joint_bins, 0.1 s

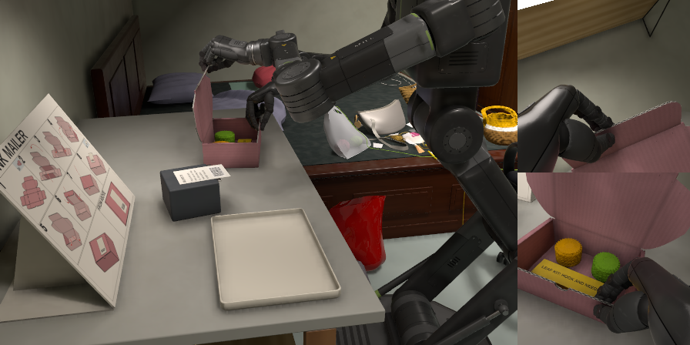R joints 2 45 -14 116 45 -55 36, 420 -227 859, 3 42 -91, 100 1 4, 0, tips 15 42 124, 22 54 125, 7 53 125, -10 43 56, -22 42 51. L joints 65 6 -83 95 -17 -71 96, 548 -143 1053, 67 -34 -66, -71 -1 -71, 0, tips 16 -40 124, 24 -52 126, 6 -51 125, -10 -43 56, -22 -42 51. Torso joints 340. Base. Camera 354 1215 1333, 5 -92 -40, -100 -4 -3

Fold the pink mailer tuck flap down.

128 128 128 128 128 128 128 0 128 128 128 128 128 128 128 128 128 128 128 128 128 128 128 125 128 121 124 111 129 137 0 128 128 128 128 128 128 128 128 128 128 128 128 128 128 128 129 128 128 128
